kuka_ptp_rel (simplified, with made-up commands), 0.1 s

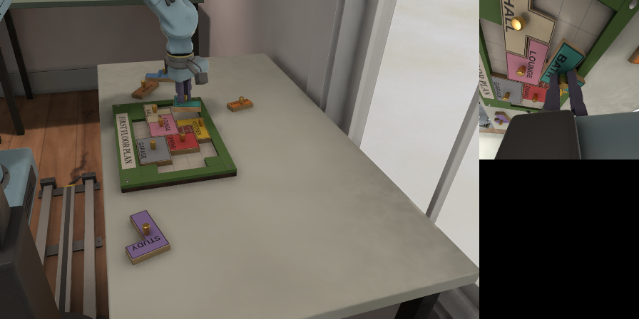R joints 50 40 -21 105 10 44 -129, 275 -459 82, 0 -1 -100, 55 -83 1, 12. Torso joints 526. Base. Camera -656 -313 537, 78 -26 -57, -29 -96 4

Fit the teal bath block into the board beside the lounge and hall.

PTP_REL {A1 0.93, A2 0.68, A3 1.66, A4 -0.23, A5 -0.03, A6 -1.23, A7 -2.29}
GRIP(0.4)
